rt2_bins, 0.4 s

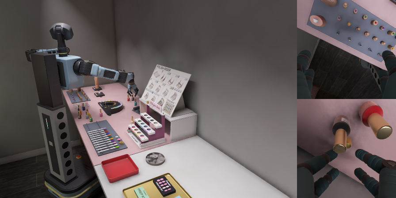R 649 -177 809, 34 15 -93, -41 91 0, 28, tips 18 -22 131, 19 22 131, -19 22 131, -19 -21 131. L 356 422 1016, 0 0 -100, 0 -100 0, 112, tips 19 66 131, 19 -66 131, -19 -66 131, -19 66 131. Base. Camera -874 -1451 1458, 77 55 -33, 58 -82 -1

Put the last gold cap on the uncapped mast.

0 128 129 114 128 128 128 193 128 128 128 128 128 128 128 128 128 128 128 128 128 128 128 128 128 128 0 128 128 128 128 128 128 128 128 128 128 128 128 128 128 128
